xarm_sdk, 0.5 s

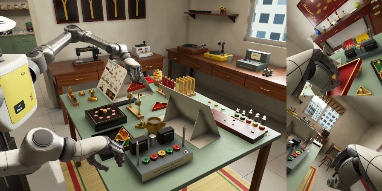R 577 -346 310, 38 18 -91, 82 38 42, 27, tips 15 29 134, 25 72 136, 6 72 135, -11 73 131. L 616 390 315, 13 -11 -99, -77 62 -16, 7, tips 17 -38 134, 25 -60 135, 6 -62 135, -11 -56 131. Base. Camera 695 -878 784, -2 91 -41, 100 1 -2
right.set_servo_cartesian([576.9, -346.2, 309.9, 155.1, -0.2, 115.2])
right.set_gripper_position(221)
right.move_thumb(14.9, 28.7, 134.4)
right.move_index(25.2, 71.7, 135.7)
right.move_middle(6.3, 72.0, 135.2)
right.move_ring(-11.2, 72.7, 131.5)
left.set_servo_cartesian([616.1, 390.2, 315.5, -170.5, -0.2, -128.9])
left.set_gripper_position(54)
left.move_thumb(16.6, -38.4, 134.0)
left.move_index(25.3, -60.0, 135.3)
left.move_middle(6.3, -62.5, 135.0)
left.move_ring(-11.0, -55.8, 131.5)
base.move(0.0, 0.0, 0.0)

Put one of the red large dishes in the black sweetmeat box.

right.set_servo_cartesian([577.3, -346.4, 309.6, 155.1, -0.1, 115.2])
right.move_thumb(15.4, 28.6, 134.4)
left.set_servo_cartesian([548.2, 322.1, 241.2, -171.5, -1.1, -150.2])
left.set_gripper_position(0)
left.move_thumb(14.6, -45.4, 133.0)
left.move_index(24.4, -56.1, 134.3)
left.move_middle(7.1, -60.2, 134.0)
left.move_ring(-11.0, -56.0, 131.5)
base.move(-0.2, -0.1, 0.0)
